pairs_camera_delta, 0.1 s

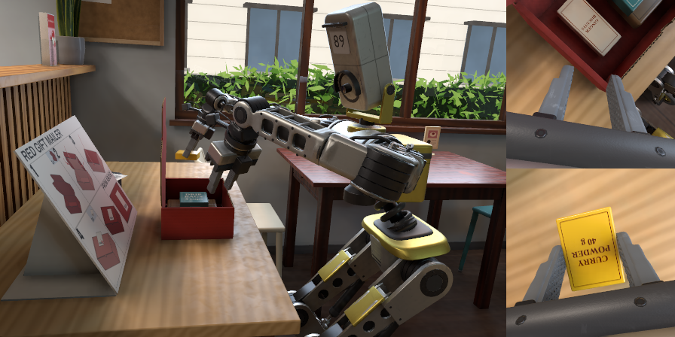R -225 -57 1489, -49 84 25, 8 -24 97, 54. L -75 39 986, -35 73 59, 76 -15 63, 37. Base. Camera 424, 5 -97 -25

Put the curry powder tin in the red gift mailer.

R: position x=+1 y=-8 z=-2 grip=-10 | L: position x=+3 y=+2 z=-3 rotation rx=-0.3 ry=+1.7 rz=+0.5 | base forward=+0 left=+0 turn_left=+0.0
